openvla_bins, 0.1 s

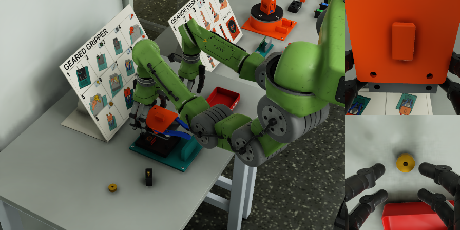R 64 -79 1932, 1 74 67, 51 -58 63, 39, tips 19 -28 147, 18 27 147, -18 27 147, -18 -27 147. L -75 8 1731, 0 74 67, -50 58 -64, 89, tips 18 54 147, 18 -52 147, -18 -51 147, -18 54 147. Base. Camera 2130, 0 -74 -67

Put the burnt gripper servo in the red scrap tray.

122 126 112 128 128 128 102 128 128 128 128 128 128 128 128 128 128 128 128 125 137 118 128 128 128 151 128 128 128 128 128 128 128 128 128 128 128 128 128 128 128
